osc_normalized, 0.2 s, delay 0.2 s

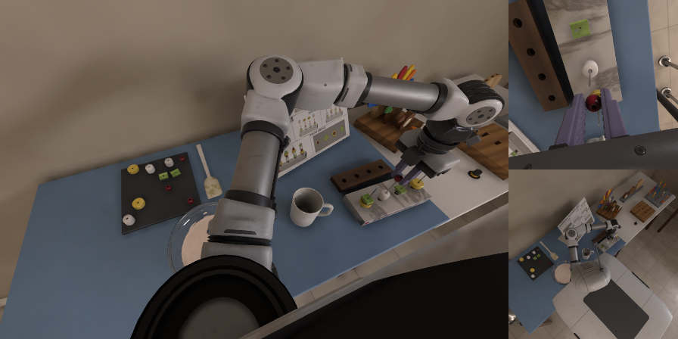R 394 -512 157, 0 1 -100, -100 4 0, 19. Base. Head -22 52. Camera 239 -28 606, 57 -23 -79, -38 -93 0

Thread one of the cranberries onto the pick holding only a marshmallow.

[0.005, 0.002, -0.001, 0.000, 0.000, 0.000, 0.70, 0.000, 0.000, 0.000, 0.000, 0.000]
